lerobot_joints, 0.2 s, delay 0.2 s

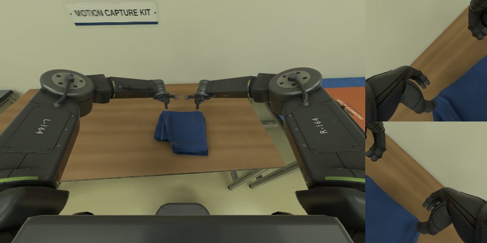R joints 95 17 -124 72 -113 44 -105, 656 -85 932, -3 0 -100, 100 -1 -3, 35, tips 13 15 104, 18 63 105, 3 63 105, -10 63 102, -23 65 92. L joints 94 18 -122 72 66 -44 73, 659 93 932, -3 0 -100, -100 0 3, 35, tips 13 -15 104, 20 -63 105, 5 -63 105, -8 -34 55, -18 -32 50. Torso joints 778. Base. Head 0 52. Camera 131 0 1442, 62 0 -79, 0 -100 0
{"right_j1.pos": 94.8, "right_j2.pos": 16.7, "right_j3.pos": -123.9, "right_j4.pos": 71.7, "right_j5.pos": -113.4, "right_j6.pos": 43.9, "right_j7.pos": -105.2, "right_grip.pos": 44, "right_thumb_x.pos": 12.5, "right_thumb_y.pos": 15.3, "right_thumb_z.pos": 104.4, "right_index_x.pos": 17.9, "right_index_y.pos": 62.9, "right_index_z.pos": 105.4, "right_middle_x.pos": 3.5, "right_middle_y.pos": 63.4, "right_middle_z.pos": 105.3, "right_ring_x.pos": -10.4, "right_ring_y.pos": 63.3, "right_ring_z.pos": 102.3, "right_little_x.pos": -23.3, "right_little_y.pos": 65.4, "right_little_z.pos": 91.8, "left_j1.pos": 94.1, "left_j2.pos": 18.2, "left_j3.pos": -122.5, "left_j4.pos": 71.7, "left_j5.pos": 65.9, "left_j6.pos": -43.8, "left_j7.pos": 72.8, "left_grip.pos": 44, "left_thumb_x.pos": 12.5, "left_thumb_y.pos": -15.3, "left_thumb_z.pos": 104.4, "left_index_x.pos": 19.9, "left_index_y.pos": -63.4, "left_index_z.pos": 105.1, "left_middle_x.pos": 5.1, "left_middle_y.pos": -63.2, "left_middle_z.pos": 105.2, "left_ring_x.pos": -8.1, "left_ring_y.pos": -33.6, "left_ring_z.pos": 55.1, "left_little_x.pos": -17.8, "left_little_y.pos": -32.4, "left_little_z.pos": 50.4, "t1.pos": 778.4, "forward.pos": 0.0, "left.pos": 0.0, "turn_left.pos": 0.0, "pan.pos": 0.0, "tilt.pos": 51.6}

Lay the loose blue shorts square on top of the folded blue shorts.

{"right_j1.pos": 96.4, "right_j2.pos": 17.9, "right_j3.pos": -124.2, "right_j4.pos": 75.2, "right_j5.pos": -116.8, "right_j6.pos": 44.4, "right_j7.pos": -101.3, "right_grip.pos": 44, "right_thumb_x.pos": 12.4, "right_thumb_y.pos": 15.4, "right_thumb_z.pos": 104.4, "right_index_x.pos": 18.0, "right_index_y.pos": 62.8, "right_index_z.pos": 105.4, "right_middle_x.pos": 3.5, "right_middle_y.pos": 63.5, "right_middle_z.pos": 105.4, "right_ring_x.pos": -10.3, "right_ring_y.pos": 63.4, "right_ring_z.pos": 102.3, "right_little_x.pos": -23.3, "right_little_y.pos": 65.5, "right_little_z.pos": 91.8, "left_j1.pos": 95.5, "left_j2.pos": 19.5, "left_j3.pos": -122.6, "left_j4.pos": 75.3, "left_j5.pos": 62.2, "left_j6.pos": -44.5, "left_j7.pos": 76.6, "left_grip.pos": 44, "left_thumb_x.pos": 12.7, "left_thumb_y.pos": -15.4, "left_thumb_z.pos": 104.4, "left_index_x.pos": 19.9, "left_index_y.pos": -63.2, "left_index_z.pos": 105.1, "left_middle_x.pos": 5.1, "left_middle_y.pos": -63.9, "left_middle_z.pos": 105.1, "left_ring_x.pos": -8.2, "left_ring_y.pos": -33.5, "left_ring_z.pos": 55.1, "left_little_x.pos": -17.3, "left_little_y.pos": -32.4, "left_little_z.pos": 49.8, "t1.pos": 778.4, "forward.pos": 0.0, "left.pos": -0.1, "turn_left.pos": 0.0, "pan.pos": -0.1, "tilt.pos": 51.6}
